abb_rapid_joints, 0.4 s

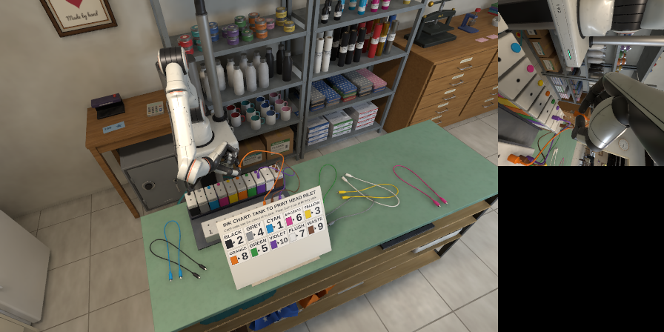R joints 11 19 113 -3 120 106, 435 114 1072, 14 78 -61, -98 17 0, 0, tips 25 52 155, 26 78 157, 9 64 88, -14 61 79, -31 59 72. Torso joints 584. Base. Camera 1250 -91 1960, -66 20 -73, 36 93 -7
MoveAbsJ [11.5,18.6,113.4,-2.7,120.3,105.7], vmax, fine, tool0;
g_MoveTo 0.0;
Set_thumb [24.7,51.7,155.1];
Set_index [26.0,78.0,157.4];
Set_middle [9.3,64.2,88.4];
Set_ring [-14.4,60.5,79.2];
Set_little [-31.0,59.3,71.9];
Set_torso [584.4];
Set_base [0.0,0.0,0.0];

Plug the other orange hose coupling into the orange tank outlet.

MoveAbsJ [11.3,19.8,113.8,-1.7,117.9,106.4], vmax, fine, tool0;
g_MoveTo 0.2;
Set_thumb [27.7,76.6,141.1];
Set_index [31.3,54.0,141.4];
Set_middle [9.3,64.3,88.4];
Set_ring [-14.7,60.5,79.4];
Set_little [-30.4,59.2,71.9];
Set_base [0.0,-0.1,0.0];
